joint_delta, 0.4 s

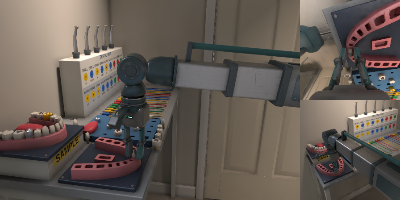R joints -8 95 95 104 0 -95 -72, 700 93 908, 1 0 -100, 98 -18 1, 20. Torso joints 584. Base. Camera 538 674 1241, 19 -94 -30, -98 -20 -1

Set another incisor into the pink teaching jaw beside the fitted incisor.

R502523501501500477498500
